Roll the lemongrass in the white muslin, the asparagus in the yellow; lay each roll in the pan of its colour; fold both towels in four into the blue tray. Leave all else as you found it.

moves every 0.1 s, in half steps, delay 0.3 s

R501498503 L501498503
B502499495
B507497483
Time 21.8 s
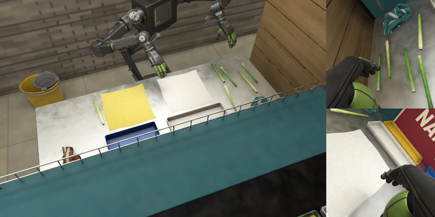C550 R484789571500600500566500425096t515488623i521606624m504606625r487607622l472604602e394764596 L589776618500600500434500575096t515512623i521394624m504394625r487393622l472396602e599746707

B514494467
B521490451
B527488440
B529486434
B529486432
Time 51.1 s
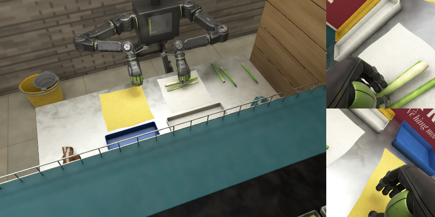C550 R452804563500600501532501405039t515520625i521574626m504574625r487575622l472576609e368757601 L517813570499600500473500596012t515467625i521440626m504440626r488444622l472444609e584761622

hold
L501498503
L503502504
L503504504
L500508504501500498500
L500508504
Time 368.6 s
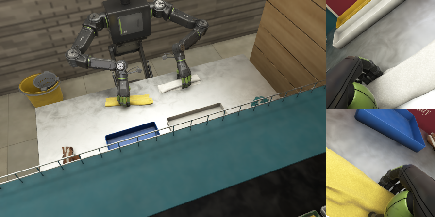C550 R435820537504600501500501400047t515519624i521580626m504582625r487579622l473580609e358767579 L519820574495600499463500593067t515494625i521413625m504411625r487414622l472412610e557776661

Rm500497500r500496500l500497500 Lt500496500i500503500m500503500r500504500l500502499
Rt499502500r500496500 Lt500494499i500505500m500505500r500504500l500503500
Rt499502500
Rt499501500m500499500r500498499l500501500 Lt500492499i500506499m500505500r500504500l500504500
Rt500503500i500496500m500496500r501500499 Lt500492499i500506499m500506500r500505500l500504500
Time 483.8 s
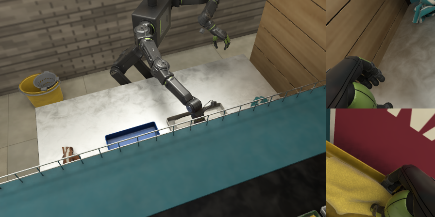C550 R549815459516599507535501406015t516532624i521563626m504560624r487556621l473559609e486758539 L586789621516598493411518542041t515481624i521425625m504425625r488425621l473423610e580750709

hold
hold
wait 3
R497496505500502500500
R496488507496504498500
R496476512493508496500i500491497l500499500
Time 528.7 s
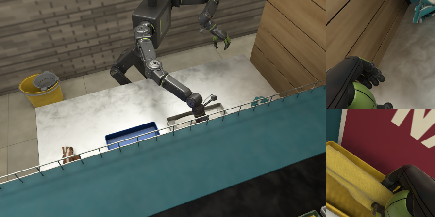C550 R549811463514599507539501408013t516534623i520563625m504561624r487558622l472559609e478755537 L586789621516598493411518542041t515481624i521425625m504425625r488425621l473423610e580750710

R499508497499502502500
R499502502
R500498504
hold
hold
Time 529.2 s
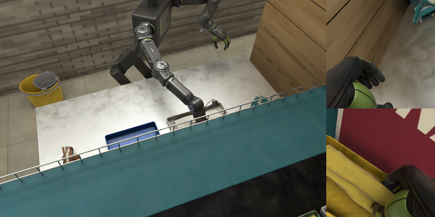C550 R550816461512599507538502408013t516534623i520563625m504561624r487558622l472559609e487759539 L586789621516598493411518542041t515481624i521425625m504425625r488425621l473423610e580750710

hold
hold
R496494507
hold
R496494507
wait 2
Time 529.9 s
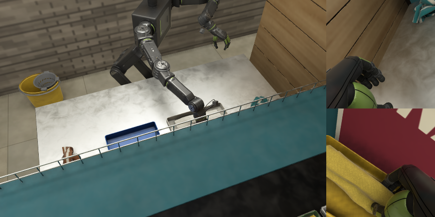C550 R550816461512599507538502408013t516534623i520563625m504561624r487558622l472559609e487759540 L586789621516598493411518542041t515481624i521425625m504425625r488425621l473423610e580750710

hold
R499502502496500503500t500508498i500494499r500499500
R499506502493502505500t499502499i500497499m500501500r500503500l500503500
R501506503495502506500t499496501i500501500m500503501r500506499l500507500
R498502504t499491501i500505500m500507501r500508499l499510500
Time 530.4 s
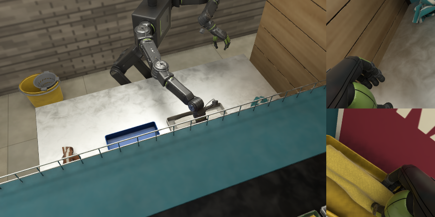C550 R550816461512599507538502408013t516534623i520563625m504561624r487558622l472559609e486759539 L586789621516598493411518542041t515481624i521425625m504425625r488425621l473423610e580750710

R498500504499500502500t499490501i501507500r500508500l500508500
Rm500505500r500506500l500506500
R498496504499500502500t500495500i500505500m500505500r500506500l501506500
Rt500496500i500504500m500505500r500505500
Rt500495500i500505500m500506500r500506500l500506500
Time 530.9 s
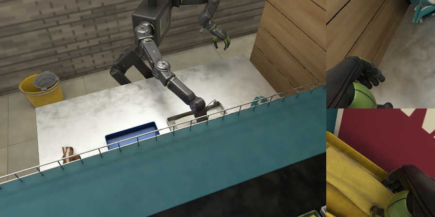C550 R550817460508600503537500407026t515527624i521567625m504567625r487566621l472569609e488760540 L586789621516598493411518542041t515481624i521425625m504425625r488425621l473423610e580750710

Rt500495500i500504500r500505500
R497496505497500501500t500494500i500505500m500505500r500506500l500505500
R497492505i500504500
R497478505496500500500
R499464506492500498500l500501500
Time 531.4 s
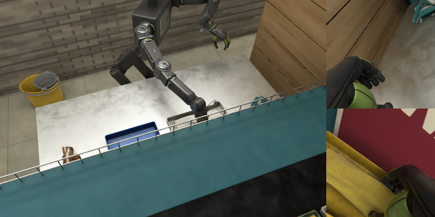C550 R550817460507600503537500407041t515519625i521575625m504575625r487576622l472578609e489760540 L586789621516598493411518542041t515481624i521425625m504425625r488425621l473423610e580750710

R496458507490500497500
R496458507490500497500
R497456510488500496500
R498454517488498496500
R493452530490496497500
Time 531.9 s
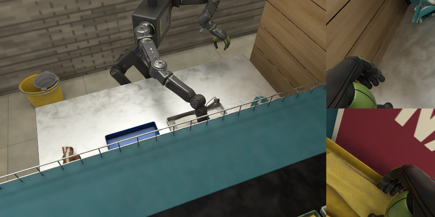C550 R550812460508600498537495407049t515515624i521579625m504578625r487579622l473581610e482756538 L586789621516598493411518542041t515481624i521425625m504425625r488425621l473423610e580750710

R490452545489494499500
R490454558489492499500
R489458564493490501500
R489460569493490501500e451486499
R489462569494490499500
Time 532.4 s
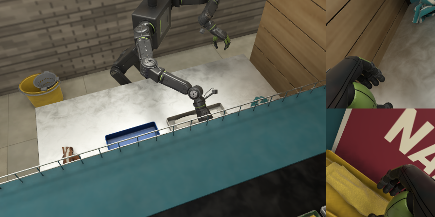C550 R549800466510599487539484409049t515515624i521579625m504578625r487579622l473581610e469750535 L586789621516598493411518542041t515481624i521425625m504425625r488425621l473423610e580750710

R489464564496492500500
R491468556495492502500
R494472546496492500500
R493480535
R496488521500498500500
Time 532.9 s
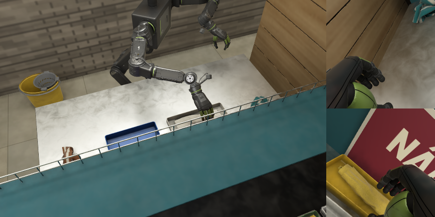C550 R547790482512597481546478414049t515515624i521579625m504578625r487579622l473581610e455748535 L586789621516598493411518542041t515481624i521425625m504425625r488425621l473423610e580750710

hold
hold
hold
hold
R499496502
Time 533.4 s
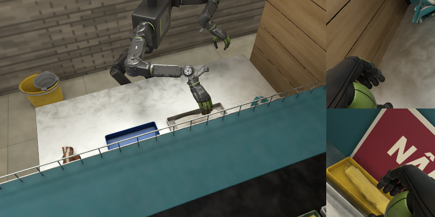C550 R546786489513597480549476416049t515515624i521579625m504578625r487579622l473581610e451748535 L586789621516598493411518542041t515481624i521425625m504425625r488425621l473423610e580750710

R500498500
hold
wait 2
R500494513498494499500
R503490524498486499500
R505486534498478499500
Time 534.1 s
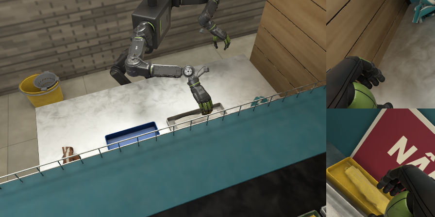C550 R546786489513597480550476416049t515515624i521579625m504578625r487579622l473581610e452748535 L586789621516598493411518542041t515481624i521425625m504425625r488425621l473423610e580750710

R507486542498474499500
R508484549496470498500
R510484555496468498500
R509482557498466499500
R510482555499466497500
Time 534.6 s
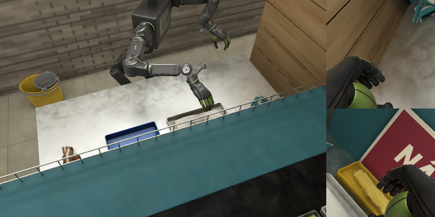C550 R547785495516597480561475425049t515515624i521579625m504578625r487579622l473581610e448749536 L586789621516598493411518542041t515481624i521425625m504425625r488425621l473423610e580750710

R510482555499466497500
R508484554499466497500
R510484555499466497500
R510484555499466497500
R508486549499468497500
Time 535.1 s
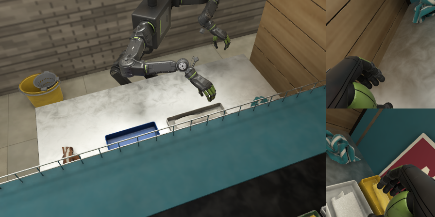C550 R550781509523596484580472448049t515515624i521579625m504578625r487579622l473581610e443750536 L586789621516598493411518542041t515481624i521425625m504425625r488425621l473423610e580750710

R508486545499472497500
R506488537501478498500
R503490529500482500500
R501494516500490500500
R501496507
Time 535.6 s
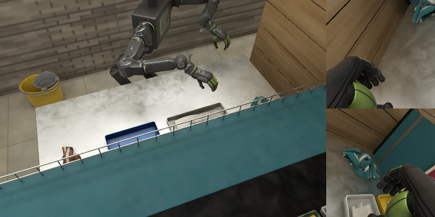C550 R553778523529595491592469474049t515515624i521579625m504578625r487579622l473581610e442751537 L586789621516598493411518542041t515481624i521425625m504425625r488425621l473423610e580750710

hold
hold
hold
B500500496
B500501490
B500501483
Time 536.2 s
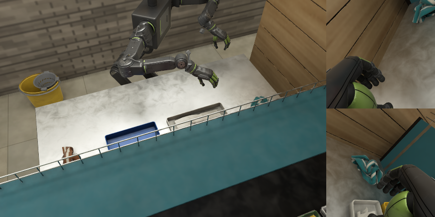C550 R554777526530595494593469482049t515515624i521579625m504578625r487579622l473581610e442750537 L586789621516598493411518542041t515481624i521425625m504425625r488425621l473423610e580750709

B500502476
B501502468
B501503461
B501503455
B500504450
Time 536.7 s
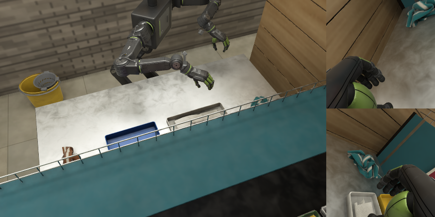C550 R546777522529595492592469476049t515515624i521579625m504578625r487579622l473581610e436750539 L584789615516598492414518548041t515481624i521425625m504425625r488425621l473423610e582750705

B501504444
B501504439
B501504433
B501505429
B501505425
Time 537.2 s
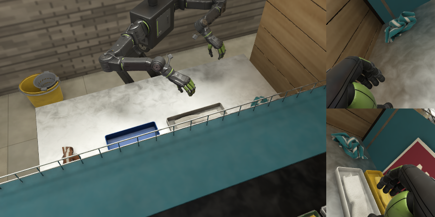C550 R519777512528595486586469459049t515515624i521579625m504578625r487579622l473581610e415750548 L573789597514598489424518563041t515481624i521425625m504425625r488425621l473423610e588750686

B501505423
B502506419
B502506417
B501506415
B501506416
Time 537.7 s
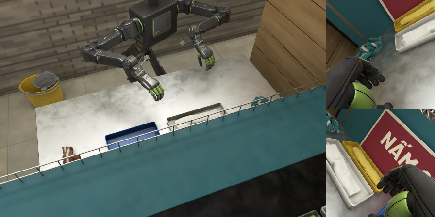C550 R476777507523595480572469437049t515515624i521579625m504578625r487579622l473581610e387750569 L551789574510598486444518581041t515481624i521425625m504425625r488425621l473423610e590750657

B502506415
B502506415
B501505418
B501505420
B501506420
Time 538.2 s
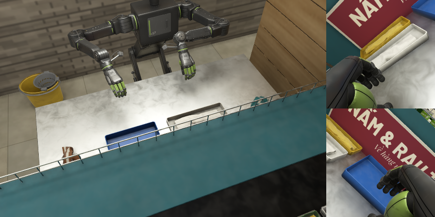C550 R427777517515595473548469418049t515515624i521579625m504578625r487579622l473581610e362750603 L519789556505598483473518595041t515481624i521425625m504425625r488425621l473423610e583750622

B501506423
B501505428
B502504432
B502504436
B501504441
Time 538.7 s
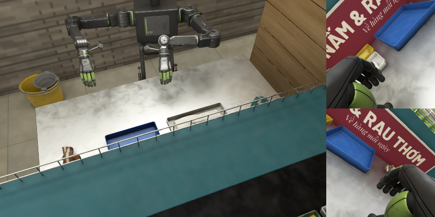C550 R383777541506595470520469407049t515515624i521579625m504578625r487579622l473581610e349750648 L483789549500598482504518598041t515481624i521425625m504425625r488425621l473423610e562750589

B500504446
B500504452
B501503459
B501502466
B501502473
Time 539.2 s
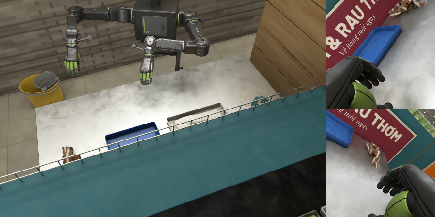C550 R361777562500595469501469405049t515515624i521579625m504578625r487579622l473581610e348750672 L460789550496598483523517596041t515481624i521425625m504425625r488425621l473423610e547750576

B500502480
B500501487
B500500494
hold
hold
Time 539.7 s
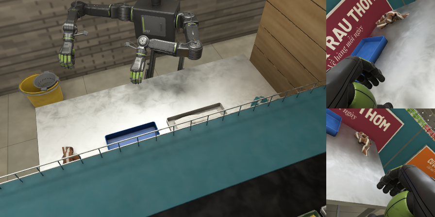C550 R351777575497595470491469405049t515515624i521579625m504578625r487579622l473581610e350750687 L448789553494598483534517593041t515481624i521425625m504425625r488425621l473423610e536750568

L520498497500496500500t500501500
L538498493500494500500i500499500m500499500r500499500l500499499
L557496487500490500500
L569496484500488500500t500502500i500499500m500499500r500498500l500498500
L582496482500486500500i500499500m500499500
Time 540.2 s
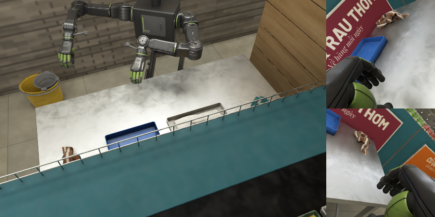C550 R350777576496595470490469405049t515515624i521579625m504578625r487579622l473581610e350750689 L450789553495598483532518593042t515481624i521425625m504425625r488425621l473423610e536750567

L590496479500484500500i500498500m500499500
L591494477500482500500i500499500m500499500
L590494479500482500500t501502500i500499500m500498500r500499500l500499500
L591496477500484500500i500499500m500499500
L591496477500484500500i500498500m500499500r500498500l500498500
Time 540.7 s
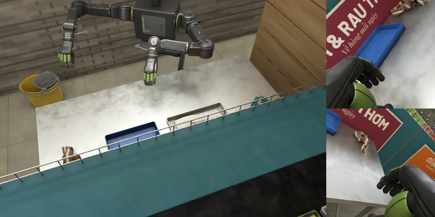C550 R350777576496595470490469405049t515515624i521579625m504578625r487579622l473581610e350750689 L470788547497598483520518596045t514483624i521423625m504423626r488423621l472420609e552750570

L590498479500484500500t500501500
L590496479500482500500t500501500m500499500
L590496479500484500500m500499500l500499500
L591496477500484500500t500502500i500499500m500498500r500498500l500499500
L591498477501482498500
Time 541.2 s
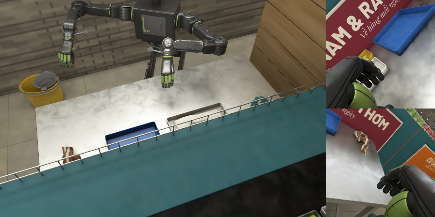C550 R350777576496595470490469405049t515515624i521579625m504578625r487579622l473581610e350750689 L494788541499598482505518598049t515485624i521421625m504422626r488421621l472419609e572751577

L591498477501482498500i500498500l500499500
L590498479500484500500t500501500m500499500
L591496482500484500500t500501500m500499500r500499500l500498500
L592498485500482500500l500499500
L591498486500482500500t500501500i500499500m500499500r500499500l500499500
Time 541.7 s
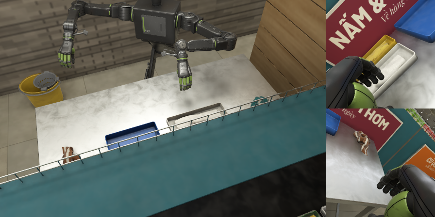C550 R350777576496595470490469405049t515515624i521579625m504578625r487579622l473581610e350750689 L518787535502599483490517598053t515487624i521420625m504420626r488419621l472417609e587752588

L591500489500482500500
L592500492500482500500t500501500i500499500m500499500r500499500
L593502494500480500500
L594502497502480501500t500501500i500499500l500499500
L590502500502480501500
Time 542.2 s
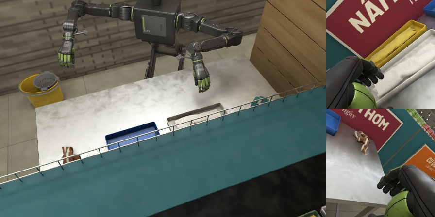C550 R351777576496595470490469405049t515515624i521579625m504578625r487579622l473581610e350750689 L543787530504599484474517595055t515488624i521418625m504418626r488418621l472415609e599753601

L591504502502480501500
L592504505503480499500
L593506508502480501500m500499500r500499500
L591506511502480501500
L590508513502478501500
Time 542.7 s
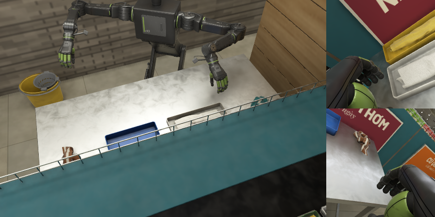C550 R351777576496595470490469405049t515515624i521579625m504578625r487579622l473581610e350750689 L568789530506599487457515589056t515489624i521417625m504418626r488417621l472414609e606754614

L587508514502478501500
L588508517502480501500
L590508518502480501500
L590508518502478501500e508506529
Re498506499 L590508518502478501500e506508523
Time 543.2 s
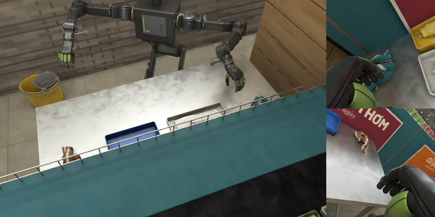C550 R351776576496595470490469405049t515515624i521579625m504578625r487579622l473581610e350750689 L592791533507599490440512579057t515489624i521417625m504417625r488417621l472414609e610754624

L588508517502480501500
L582506516502482501500
L571508515502482501500
L557504512502486501500
L543502509500490500500
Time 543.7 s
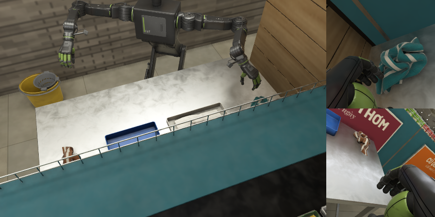C550 R351776576496595469490469405049t515515624i521579625m504578625r487579622l473581610e350751689 L617794537507600493426510566057t515489624i521417625m504417625r488416621l472414609e612754632

L522500505
L508500502500498500500
hold
hold
hold
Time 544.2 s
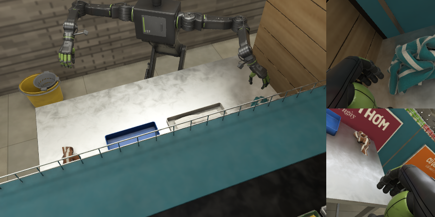C550 R351776576496595470490469405049t515515624i521579625m504578625r487579622l473581610e350751689 L628795540507600495420509559057t515489624i521417625m504417625r488416621l472414609e612754634

hold
L496498500
L494498499
hold
hold
hold
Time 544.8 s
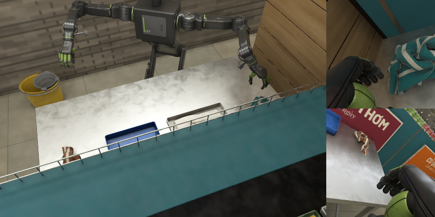C550 R351776576496595470490469405049t515515624i521579625m504578625r487579622l473581610e350751689 L628795539507600495420508559057t515489624i521417625m504417625r488416621l472414609e612754633

L503500499500494500500
L508502497500486500500t500499500i500501500m500501500r500501500l501501500
L514504494502478501500
L518506491501474503500r500502500l500502500
L520510492501470503500t500495500i500503500m500501500
L523510491501466503500t500499500i500501500r500502500l500501500
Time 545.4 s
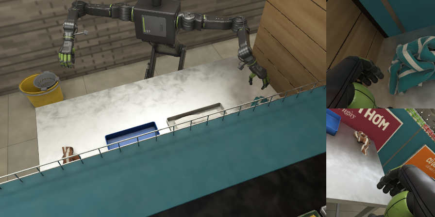C550 R351776576496595470490469405049t515515624i521579625m504578625r487579622l473581610e350751689 L629796539507600495417508555057t515489624i521418625m504417625r488417621l472415609e612754632

L523510491501464503500t500495500i500503500m500502500l500501500
L523510491501464503500t500499500i500501500m500501500l500501500
L523510491501466503500t500501500m500502500r500501500
L524510492501466503500t500500499m500501500r500502500l500501500e483498455
L524510492501466503500t500501500i500501500m500502500l500501500e482498457
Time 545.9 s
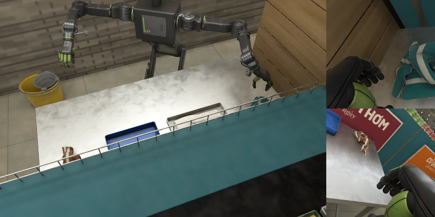C550 R351776576496595470490469405049t515515624i521579625m504578625r487579622l473581610e350751689 L635799536504600498403505526050t515484624i521421625m504419626r488419621l472417609e609755620

L523510491501466503500t500499500m500501500l500502500e478500455
L520516492499468502500t500495500i500503500m500502500e477504457
L519522494499472502500t500499500i500501500m500501500e478504459
L514534498500480500500e483506471
L507540499500490500500
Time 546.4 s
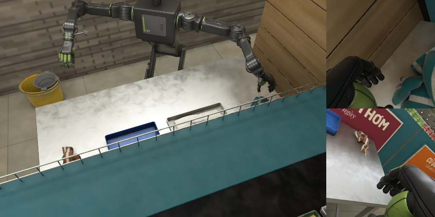C550 R351777576496595470490469405049t515515624i521579625m504578625r487579622l473581610e350750689 L641802534501600500400501497049t515485624i521421625m504421626r488421621l472419609e604755610

L502540501
L499536502
L501528503
L501520503
L499510502
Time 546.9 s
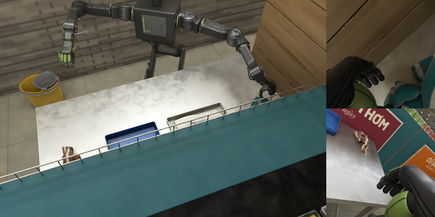C550 R351776576496595470490469405049t515515624i521579625m504578625r487579622l473581610e350751689 L644812533500600500402500481047t515484624i521423625m504422626r488421621l472420609e600757603

hold
hold
hold
hold
hold
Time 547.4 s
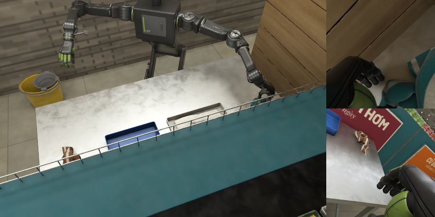C550 R351776576496595470490469405049t515515624i521579625m504578625r487579622l473581610e350751689 L644817533500600500402500482047t515484624i521423625m504422626r488421621l472420609e600758603

L501496503
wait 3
L499498502t500496500i500505500m500505500r500505500l500504500
L499500502t500490500i500511500m500511500r500511500l500510500
L499502502t500489500i500512500m500513500r500512500l500511500
L499502502t500489500i500510500m500508500r500511500l500511500
Lt500497500i500505500m500506500r500505500l500505500
Lt500497500i500503500r500503500l500503500
L499498502t500496499i500503499m500502499r500506500l500506500
